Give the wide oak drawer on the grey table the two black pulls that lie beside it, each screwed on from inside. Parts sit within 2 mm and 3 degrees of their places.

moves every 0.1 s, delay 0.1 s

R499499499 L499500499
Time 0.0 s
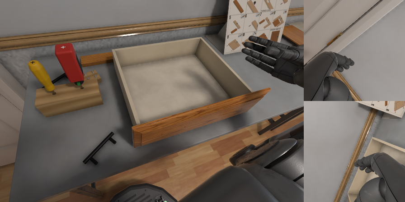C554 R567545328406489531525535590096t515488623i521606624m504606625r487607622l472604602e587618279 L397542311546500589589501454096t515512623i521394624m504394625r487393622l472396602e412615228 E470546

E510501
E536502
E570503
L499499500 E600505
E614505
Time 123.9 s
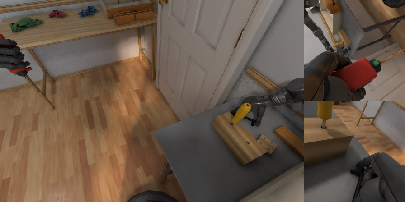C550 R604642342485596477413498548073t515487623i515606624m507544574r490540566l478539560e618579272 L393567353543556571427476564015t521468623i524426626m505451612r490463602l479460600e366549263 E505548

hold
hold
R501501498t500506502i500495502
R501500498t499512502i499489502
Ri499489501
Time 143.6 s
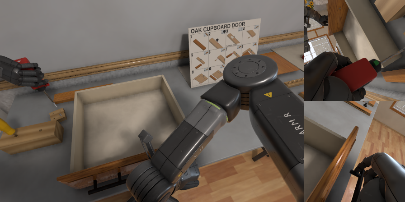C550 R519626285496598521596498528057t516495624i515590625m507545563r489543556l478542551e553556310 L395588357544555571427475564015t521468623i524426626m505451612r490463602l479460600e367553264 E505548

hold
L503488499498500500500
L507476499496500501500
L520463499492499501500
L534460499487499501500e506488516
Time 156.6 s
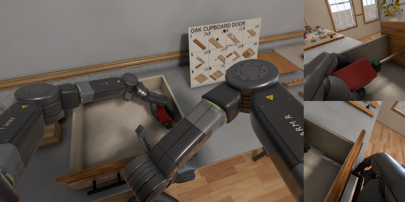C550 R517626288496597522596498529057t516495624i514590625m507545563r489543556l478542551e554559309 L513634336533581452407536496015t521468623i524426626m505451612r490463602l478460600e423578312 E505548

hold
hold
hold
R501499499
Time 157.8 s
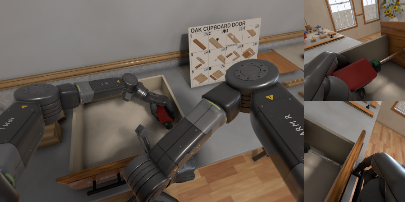C550 R517626289496598522596498529057t515495624i514590625m507545563r489543556l478542551e554559309 L513634335533581452407536496015t521468623i524426626m505451612r490463602l478460600e422578311 E505548

hold
R501499500
hold
hold
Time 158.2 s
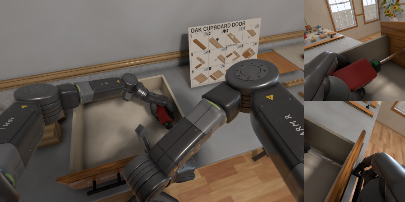C550 R517626289496598522596498529058t515495624i515590625m507545563r489543556l478542551e555559309 L513634335533581452407536496015t521468623i524426626m505451612r490463602l478460600e422578312 E505548

hold
hold
R500499500
hold
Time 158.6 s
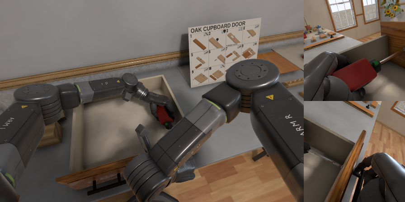C550 R517626289496598522596498529058t515495624i515590625m507545563r489543556l478542551e555559309 L513634335533581452407536496015t521468623i524426626m505451612r490463602l478460600e422578312 E505548

hold
hold
L503499493
hold
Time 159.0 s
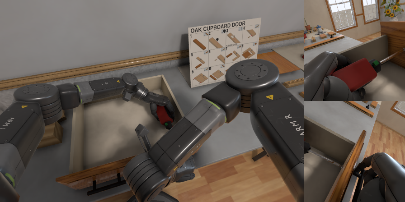C550 R517626289496598522596498529057t515495624i515590625m507545563r489543556l478542551e554559309 L513634336533581452407536496015t521468623i524426626m505451612r490463602l478460600e422578312 E505548

hold
hold
R501498500
hold
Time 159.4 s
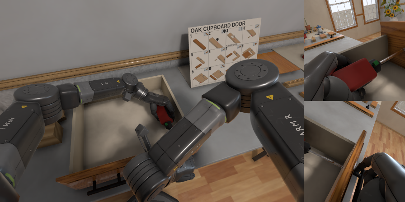C550 R517626289496598522596498529058t515495624i515590625m507545563r489543556l478542551e554558309 L513634335533581452407536496015t521468623i524426626m505451612r490463602l478460600e422578311 E505548

hold
hold
R501499500
hold
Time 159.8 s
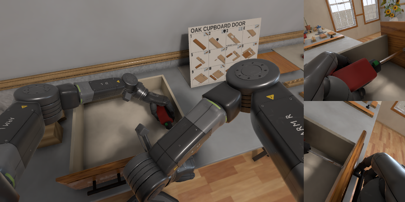C550 R517626289496598522596498529058t515495624i514590625m507545563r489543556l478542551e555558309 L513634335533581452407536496015t521468623i524426626m505451612r490463602l478460600e422578311 E505548

hold
R500499500
hold
Rt501528501
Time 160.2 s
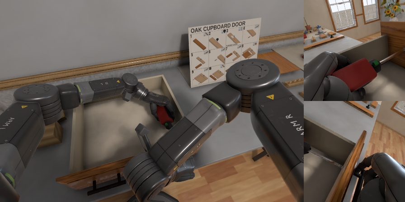C550 R517626289496598522596498529058t515495624i514590625m507545563r489543556l478542551e555558309 L513634335533581452407536496015t521468623i524426626m505451612r490463602l478460600e422578312 E505548

hold
hold
hold
hold
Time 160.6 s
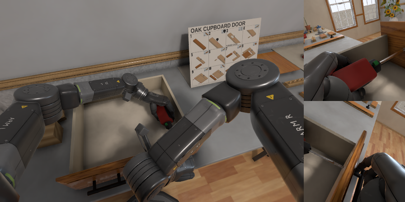C550 R517626289496598522596498529058t515495624i514590625m507545563r489543556l478542551e555558309 L513634335533581452407536496015t521468623i524426626m505451612r490463602l478460600e422578311 E505548

R501498500
hold
hold
R500499500
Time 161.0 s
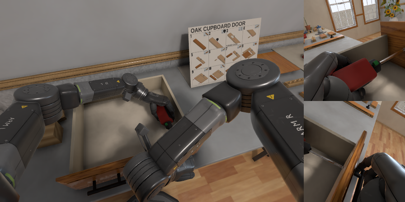C550 R517626289496598522596498529058t515495624i514590625m507545563r489543556l478542551e555558309 L513634335533581452407536496015t521468623i524426626m505451612r490463602l478460600e422578311 E505548

hold
hold
hold
hold
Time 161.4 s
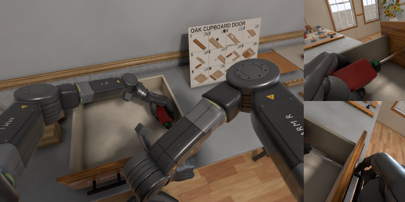C550 R517626289496598522596498529058t515495624i514590625m507545563r489543556l478542551e555558309 L513634335533581452407536496015t521468623i524426626m505451612r490463602l478460600e422578311 E505548

hold
R501499501
hold
hold
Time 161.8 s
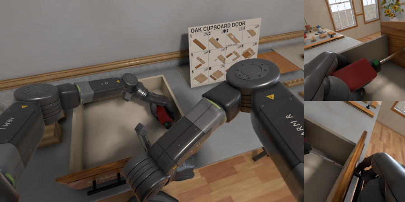C550 R517626290496598522596498529058t515495624i514590625m507545563r489543556l478542551e555558309 L513634335533581452407536496015t521468623i524426626m505451612r490463602l478460600e422578312 E505548

Rt502528501
hold
hold
hold
R500499500501500501500
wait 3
